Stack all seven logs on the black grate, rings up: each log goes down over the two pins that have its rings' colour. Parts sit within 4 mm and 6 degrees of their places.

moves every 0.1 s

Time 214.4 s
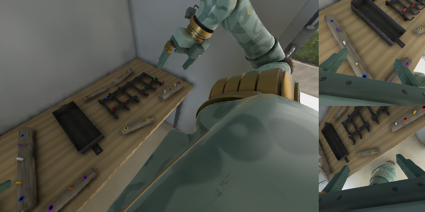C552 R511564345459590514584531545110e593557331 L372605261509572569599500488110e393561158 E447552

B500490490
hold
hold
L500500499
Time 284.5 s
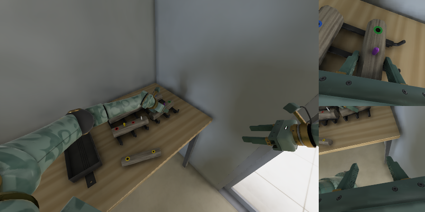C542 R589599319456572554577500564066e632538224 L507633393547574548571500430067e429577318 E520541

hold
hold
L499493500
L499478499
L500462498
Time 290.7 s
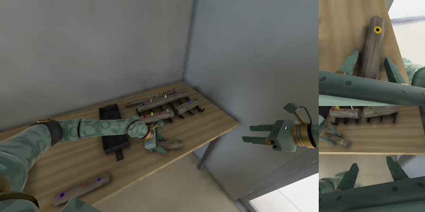C542 R589599319456572554577500564066e632538224 L506642331560580504507500400046e406580308 E520541

L499499500500500500460
L499499500501500500490
L500499500501500500490
L500499500500500500490
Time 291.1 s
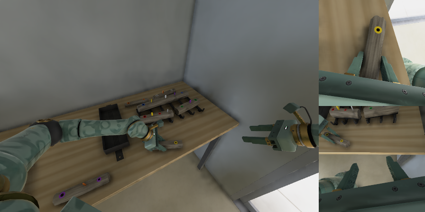C542 R589599319456572554577500564066e632538224 L506642331560580504507501400039e406580308 E520541

hold
hold
hold
hold
L500484499
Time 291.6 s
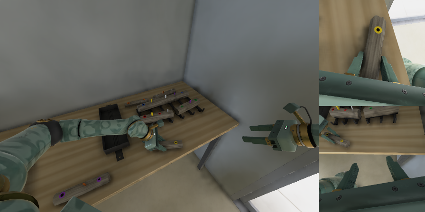C542 R589599319456572554577500564066e632538224 L506642331560580504507500400039e406580308 E520541

L500468499
L500453500
L500447500
L501443502500499499500
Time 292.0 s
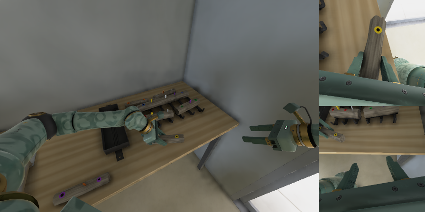C542 R589599319456572554577500564066e632538224 L506628331560580504507500400039e404573310 E520541

L502444505500496500500e498475510
L505450514500491500500e504478512
L508458523500487500500
L509474528500483499500
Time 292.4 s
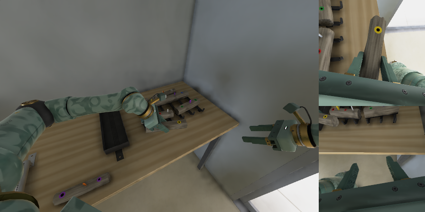C542 R589599319456572554577500564066e632538224 L508606337558580511518500402039e405564315 E520541

L509486530500481499500
L508495530500481499500
L506497530501481500500
L505499528501481500500
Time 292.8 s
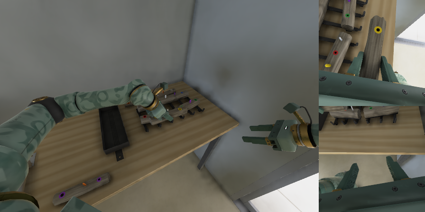C542 R589599319456572554577500564066e632538223 L511602348555580524541500409039e412564318 E520541

L504499527501481499500
L503499526500481499500
L502499525500481500500
L501499524500481500500
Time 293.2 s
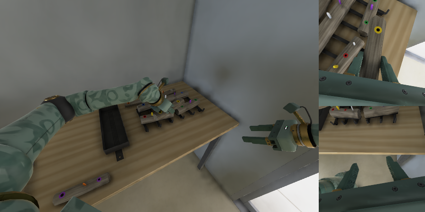C542 R589599319456572554577500564066e632538223 L513602361545580540567500426039e419565321 E520541

L500499522501482500500
L500498521501482500500
L499498520501481500500e517492507
L499498518500481500500e516487507
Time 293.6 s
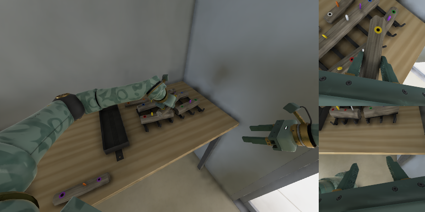C542 R589599319456572554577500564066e632538223 L513602370532580551584500446039e426564323 E520541

L498498516500481500500e516485507
L497498515500481500500e516485507
L497499513501482500500e517487506
L497499512501482500500e518486505
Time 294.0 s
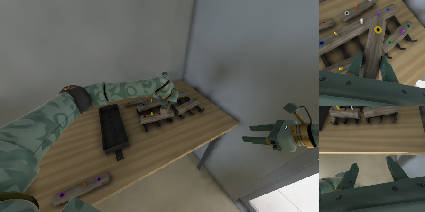C542 R589599319456572554577500564066e632538223 L512602376517580557596500471039e433558326 E520541

L497498510500481500500e519485504
L496498507500481500500e519485504
L497498506500483500500e518487503
L497498504500486500500e517487503
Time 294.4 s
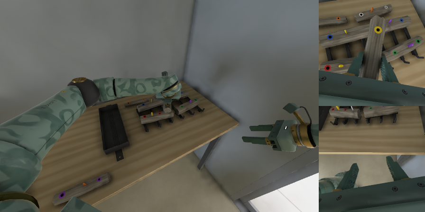C542 R589599319456572554577500564066e632538224 L511603380501580560600500497039e440553327 E520541

L498498502500489500500e513488502
L499499500501494500500
hold
hold
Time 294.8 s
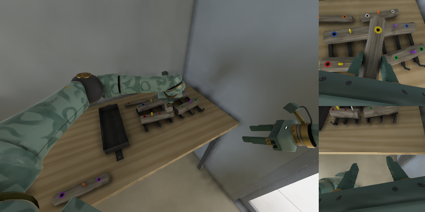C542 R589599319456572554577500564066e632538223 L510602381495580560600500508039e444549328 E520541

hold
L484498504e487491501
L468499510e475484501
L455503514e466482499
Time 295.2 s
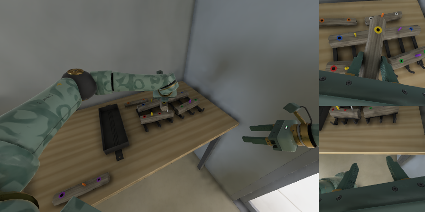C542 R589599319456572554577500564066e632538223 L502603384495580560600500507039e439546328 E520541

L452510514500499500500e466490497
L461519511e472502496
L474526507e484512497
L487524504
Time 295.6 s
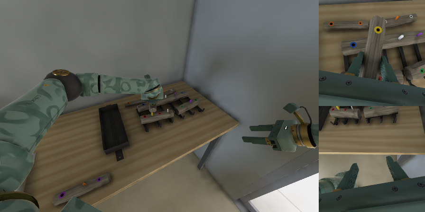C542 R589599319456572554577500564066e632538223 L488612388495580560600500508039e428546326 E520541

L495518501
L499509499
hold
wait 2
L500499499
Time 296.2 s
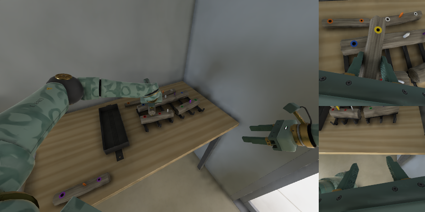C542 R589599319456572554577500564066e632538223 L487616389495580560600500508039e428550326 E520541

L500501500
L501503500
L501503499
L500504499
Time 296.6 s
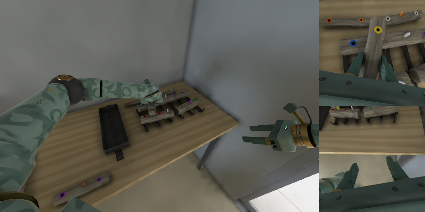C542 R589599319456572554577500564066e632538223 L488617389495580560600500508039e428550326 E520541

L499504499
L499504499
L500504499
L500504499
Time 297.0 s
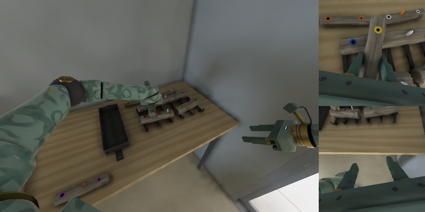C542 R589599319456572554577500564066e632538223 L487620389495580560600500508039e428552326 E520541

L500504499e501499500
L500504499e502497501
L500503499500500499500e504496502
L500503499
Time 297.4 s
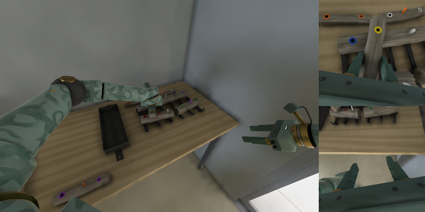C542 R589599319456572554577500564066e632538223 L487622389495580560600500508039e429551326 E520541

L500503500
L500505499
L500504499
L500503499
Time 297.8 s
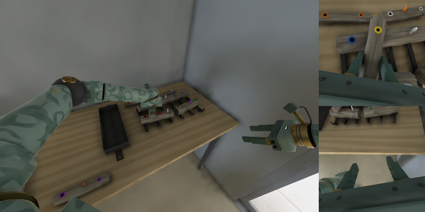C542 R589599319456572554577500564066e632538224 L487623389495580560600500508039e430552326 E520541

hold
L500499499
hold
hold
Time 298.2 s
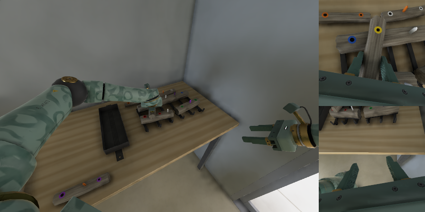C542 R589599319456572554577500564066e632538223 L487623389495580560600500508039e430552326 E520541

hold
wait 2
L500500499500500500515
hold
hold
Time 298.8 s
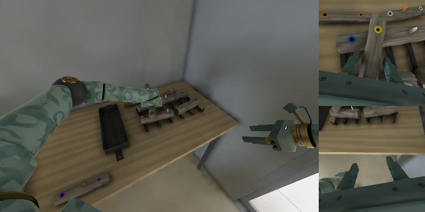C542 R589599319456572554577500564066e632538224 L487623389495580560600500508054e430552326 E520541

hold
L500494500
L499480500
L499465499500501500500
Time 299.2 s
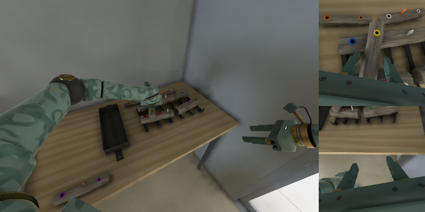C542 R589599319456572554577500564066e632538223 L487618389495580560600500508054e429550326 E520541

L500454498500503500500
L500455497500507500500
L500469495500512500500
L500484493500516500500
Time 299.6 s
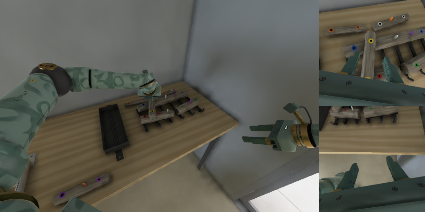C542 R589599319456572554577500564066e632538224 L488604388501580561600500498054e423542326 E520541

L501494491500519500500
L501498489500519500510
L501500487500519500500
L501500485500519500500
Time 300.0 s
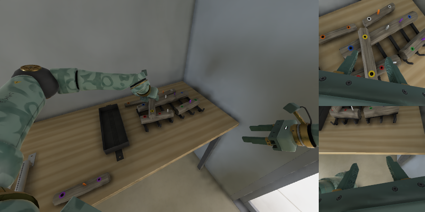C542 R589599319456572554577500564066e632538224 L488602383519580557595500468064e414542323 E520541

L501500483500519500500
L500500481500519500500e483497492
L500500480500519500500
L500499479500518500500
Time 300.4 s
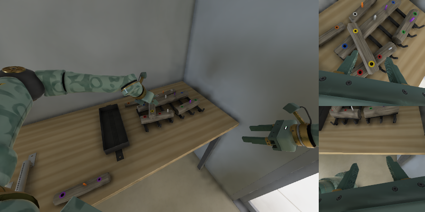C542 R589599319456572554577500564066e632538224 L488603375534579550583500444064e406541320 E520541

L499500477499518500500
L498500476499519500500
L498500474500519500500
L498499472500519500500
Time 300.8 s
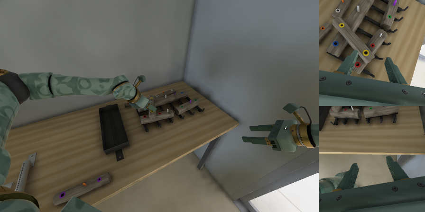C542 R589599319456572554577500564066e632538224 L488603365546580540565500424064e399541315 E520541

L497499471500519500500
L496500471500519500500
L495501470500519500500
L494500469499518500500
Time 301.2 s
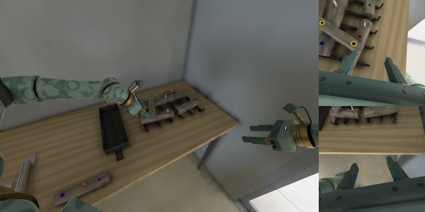C542 R589599319456572554577500564066e632538224 L486603353555580526542501409064e392541311 E520541

L493500468499518500500
L493500470500517500500
L494500475500514500500
L496500483500510500500
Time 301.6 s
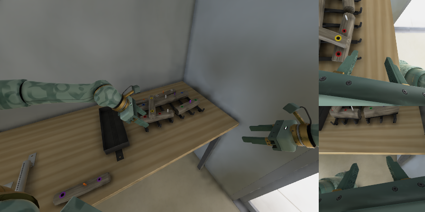C542 R589599319456572554577500564066e632538224 L483603342559580514522501402064e387542306 E520541

L498500491
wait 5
L500500500
hold
hold
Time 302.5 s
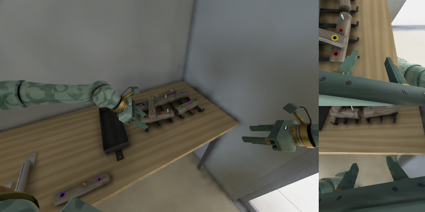C542 R589599319456572554577500564066e632538224 L483603340559580512519500402064e386542305 E520541

hold
B496502502
B488505506
B477509511
L497498498500500500500 B466513516
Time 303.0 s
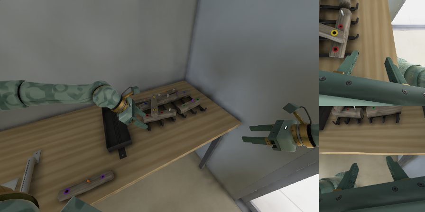C542 R589600319455572553577500564066e632538223 L483603340559580512519500402064e386542304 E520541

B457517521
B450520524
B445522527
B442523528
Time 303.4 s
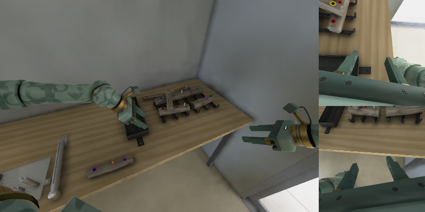C542 R589599319456572554577500564066e632538223 L483603340559580512519500402064e386542305 E520541

B441523529
B441522528
B444521527
B450520524
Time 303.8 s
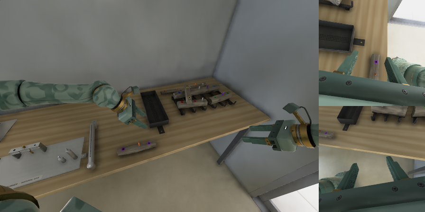C542 R589599319456572554577499564066e632538224 L483603340559580512519500402064e387542305 E520541

L501500500 B457517521
B465514517
B475510513
B486506507
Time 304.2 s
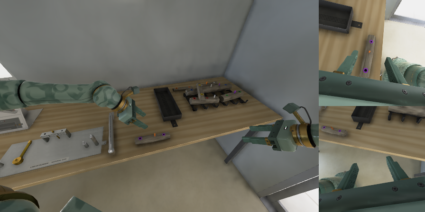C541 R589599319456572554577499564066e633538224 L483603341559580512519500402064e387542306 E520541

hold
hold
hold
hold
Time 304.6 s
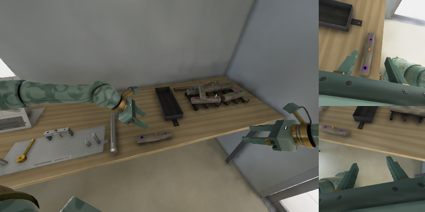C542 R589599319456572554577500564066e632538223 L483603340559580512519500402064e386542305 E520541

hold
L500511501
L501524504500501500500
L501535503
